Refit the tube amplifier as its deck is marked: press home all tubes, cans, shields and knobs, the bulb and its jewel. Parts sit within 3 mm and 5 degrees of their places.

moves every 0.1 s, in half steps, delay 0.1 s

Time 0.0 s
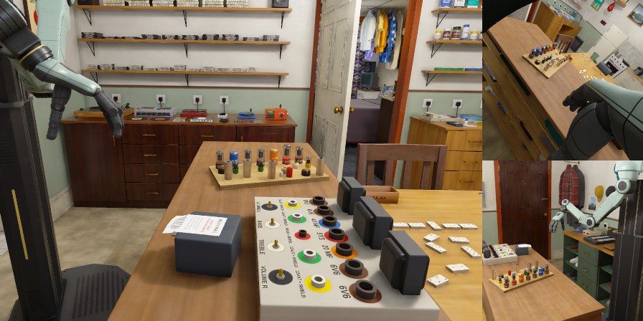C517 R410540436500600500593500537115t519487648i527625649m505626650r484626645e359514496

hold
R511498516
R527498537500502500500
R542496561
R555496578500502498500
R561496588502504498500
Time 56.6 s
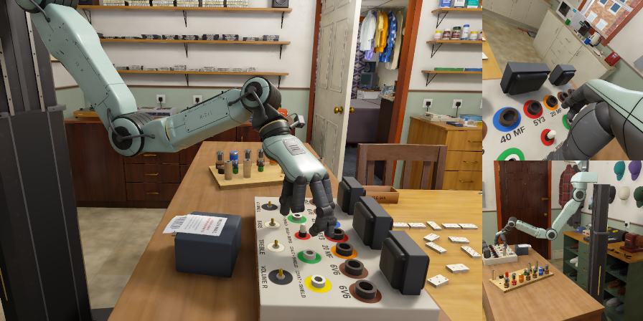C517 R532573395503600495550495414104t519493649i528621650m507612651r487548578e435544449

Rt500496499
R500500502
R500490510t500509502i500497501m500497500
R499470524t500512502i500494501m500493500
R496458548500496500500t500511501i500491501m500490500
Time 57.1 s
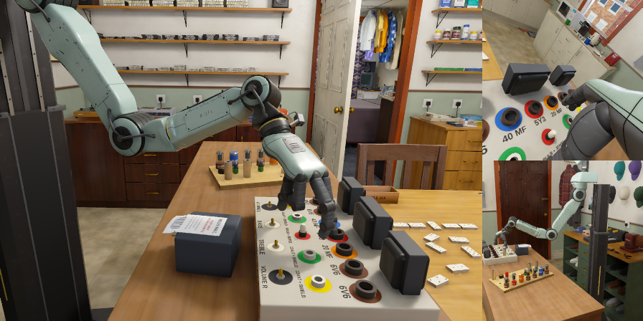C517 R532571397503600495550495414113t519491648i530623650m508624650r487548580e435544450

R493460578500494500500t500510500i500491500m500489500
R493468596500494500500t500509500m500489500
R493476602500492502500t500510500i500494499m500489500
R491484604500492502500t500511500i500492499m500489500
R492488606502494502500t500510500i500491500m501489500
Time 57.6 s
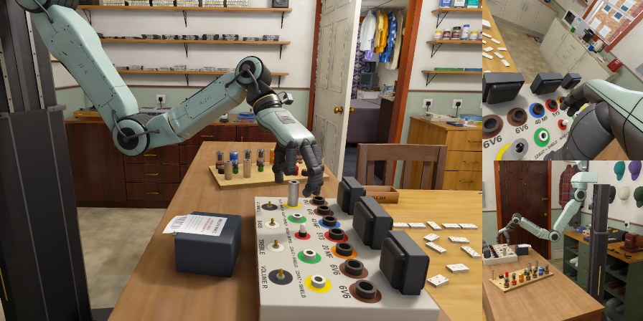C517 R530562420503600495555494417081t519507649i530609650m508606650r487548580e433546458

R492490608502494502500t500509500i501491500m501490500
R492492608500492500500t500509500i501490500m500490500
R492494610500494500500t500509500i500489500m500489500
R492496608502494502500t500508500i500489500m500495500
R492498608502492502500t500502500i500494500m500495500
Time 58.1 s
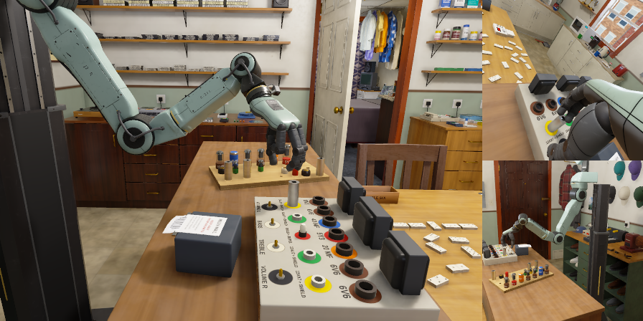C517 R528559450504600495560494420050t519522649i531593650m508589650r487548580e431548470

R492498606t500503500i500495500m500496500
R492500608502494500500t500500499i500498500m500499500
R494500608502492500500t501512497i499493498m500495498r500500498
R492502608502492502500t500501500i500498500m500499500r500501500
R492502608500494502500t500504500i500497500m500497500r500501500
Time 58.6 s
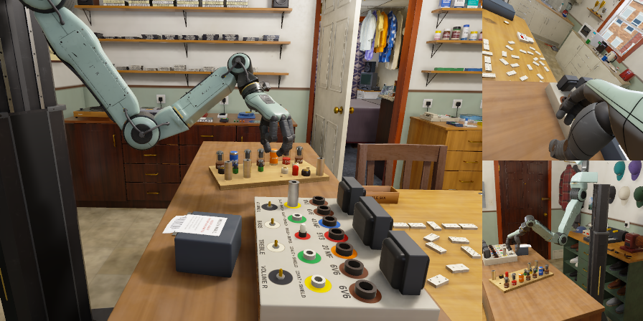C517 R526559480504600496565494424034t520530647i530584649m508584649r487548579e430548481

R492504606500494500500t501514497i499492499m499492498r500500498
R492506606502494500500t500499500i500501500m500501500r500499501
R491506604502494500500
R493506604502492500500t499490502i501505501
R492510606502492500500
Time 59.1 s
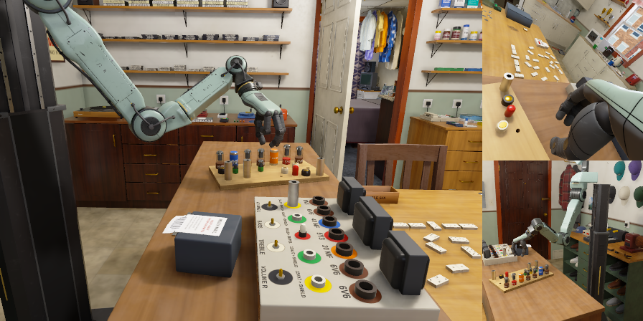C517 R523560510504600496569494428035t520530648i530584650m508584649r487548580e430545493

R492512606500494500500
R492516606500492500500
R493518602502492500500
R493522586502494502500
R494526562502494500500
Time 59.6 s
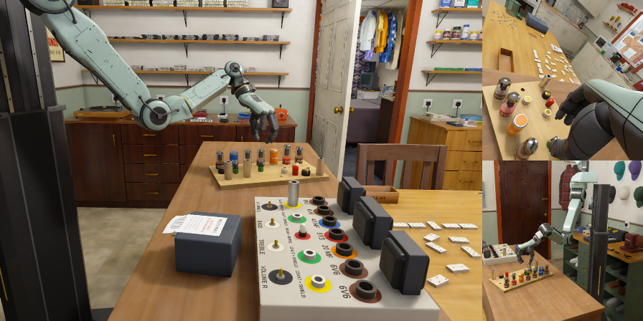C517 R521565539504600496574494433038t519528649i531584650m508584650r487548580e430539507

R497524536
R498512512
hold
hold
hold
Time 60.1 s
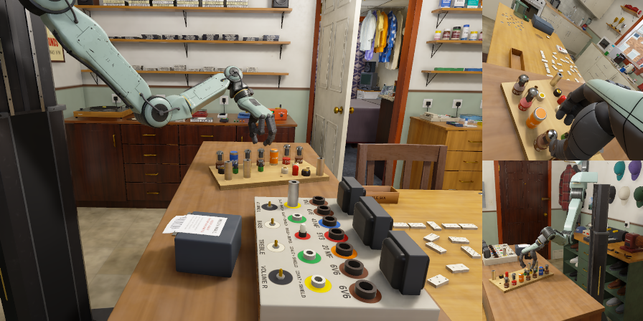C517 R521569546504600496575494434038t519528649i531584650m508584650r487548580e430538511

R500500502
R500498500
R500498498
hold
R500500498
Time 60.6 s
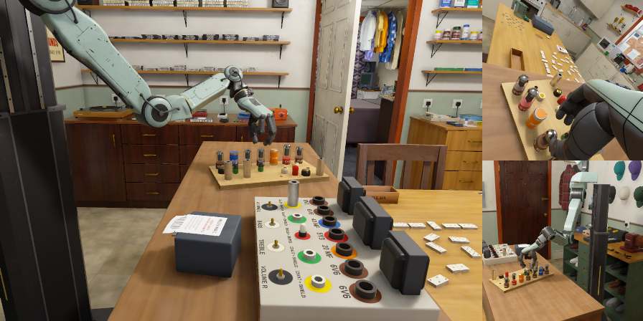C517 R521568546504600496575494434038t519528649i531584650m508584650r487548580e430538511

hold
R500504500t500502500i500498500m500499500
R500522498t500505500i500495500m500495500
R500540498t500505500i500494500
R500542498t500504500i500494500m500495500
R500534498t500504500i500494500m500495500
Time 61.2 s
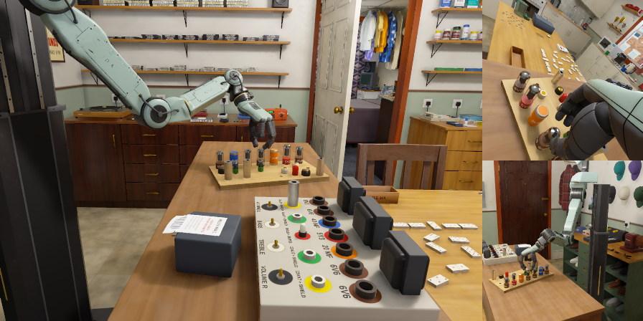C517 R521573545504600496575495434030t519532649i531580650m508581650r487548580e429539510

R498522498t500504500i500494500m500495500
R500510500t500499500i500494500m500495500
Ri500500499m500499500
Rt501506499i499497499m500499500r500501499
Rt501513497i499496498m500498498r500500497
